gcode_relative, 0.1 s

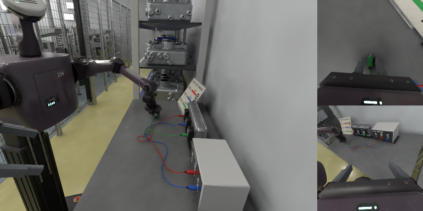R 333 -302 1174, 46 69 -56, 73 -65 -21, 110. L 427 556 863, 12 56 -82, 97 -22 -1, 31. Base. Camera 677 -549 1433, -19 90 -40, 97 22 3

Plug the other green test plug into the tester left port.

T2 G91 G1 X-0.1 Y0.7 Z-2.0
